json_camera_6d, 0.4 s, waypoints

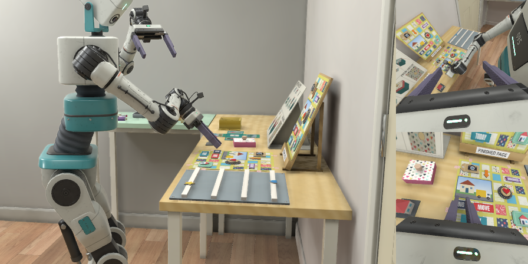R 80 49 1958, 68 73 4, -13 18 -98, 21. L -162 -323 1983, 39 76 -52, -87 11 -49, 128. Base. Camera 1236, 0 -98 -18
{"right": {"position": [0.080, 0.049, 1.958], "rotation": [0.724, -0.655, -0.216, -0.131, 0.177, -0.975], "gripper": 0.021}, "left": {"position": [-0.162, -0.323, 1.983], "rotation": [0.313, -0.639, -0.702, -0.866, 0.110, -0.487], "gripper": 0.128}, "base": [0.000, 0.000, 0.000]}

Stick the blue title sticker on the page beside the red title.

{"right": {"position": [0.076, 0.068, 1.961], "rotation": [0.724, -0.655, -0.216, -0.131, 0.177, -0.975], "gripper": 0.021}, "left": {"position": [-0.162, -0.323, 1.983], "rotation": [0.313, -0.639, -0.702, -0.866, 0.110, -0.487], "gripper": 0.128}, "base": [0.000, 0.000, 0.000]}
